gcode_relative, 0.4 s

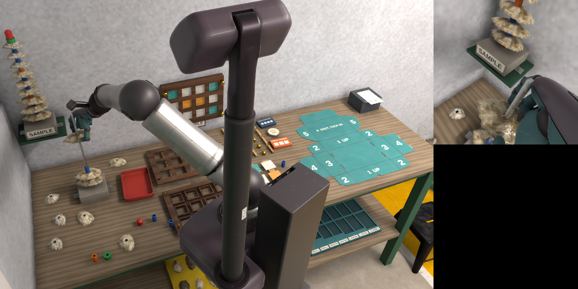R 707 179 283, -1 34 -94, 100 2 0, 33, tips 15 14 112, 16 80 112, 7 44 63, -10 42 56, -22 42 51. Base. Camera -425 540 1152, 57 -52 -64, -67 -74 1

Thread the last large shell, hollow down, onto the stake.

G91 G1 X0.0 Y-0.2 Z-83.9 A0.0 B0.0 C0.0 S18.0
